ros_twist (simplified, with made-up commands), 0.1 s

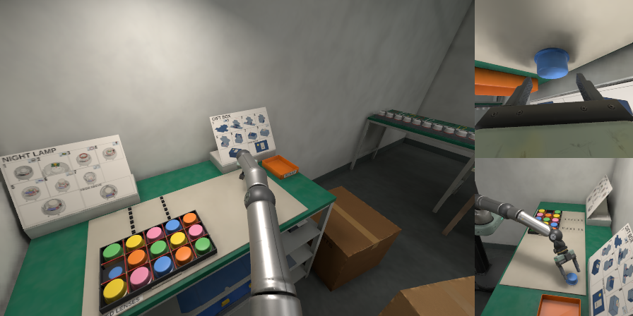R 795 -461 59, 47 -50 -72, 73 69 0, 80. Base. Camera 10 103 709, 73 -45 -52, -52 -85 0

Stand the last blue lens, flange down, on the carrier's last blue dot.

twist: {linear: {x: 0.006, y: -0.008, z: -0.036}, angular: {x: 0.00, y: 0.00, z: 0.00}}
gripper: {position: 0.080}
cmd_vel: {linear: {x: 0.000, y: 0.000}, angular: {z: 0.00}}
